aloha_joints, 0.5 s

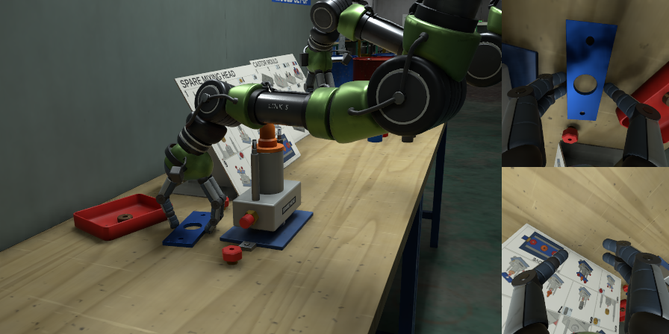R joints -9 18 96 -25 -82 -144, 615 -183 173, 0 0 -100, -86 52 0, 51, tips 0 -35 146, 12 33 147, -12 33 147. L joints 2 10 80 -19 -55 -149, 590 271 17, 0 0 -100, 89 46 -1, 55, tips 0 36 146, 12 -35 147, -12 -35 147. Torso joints 719. Base. Camera -89 862 365, 64 -72 -26, -75 -66 -3
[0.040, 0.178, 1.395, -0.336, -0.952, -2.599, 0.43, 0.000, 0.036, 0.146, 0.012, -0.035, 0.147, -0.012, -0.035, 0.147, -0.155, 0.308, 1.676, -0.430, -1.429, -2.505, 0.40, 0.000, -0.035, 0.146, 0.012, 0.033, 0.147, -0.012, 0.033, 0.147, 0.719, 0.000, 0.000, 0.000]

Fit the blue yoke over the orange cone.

[0.040, 0.180, 1.390, -0.334, -0.951, -2.600, 0.17, 0.000, -0.003, 0.131, 0.012, -0.003, 0.138, -0.012, -0.003, 0.137, -0.155, 0.310, 1.673, -0.430, -1.429, -2.504, 0.41, 0.000, -0.035, 0.146, 0.012, 0.034, 0.147, -0.012, 0.033, 0.147, 0.719, 0.000, 0.000, 0.000]
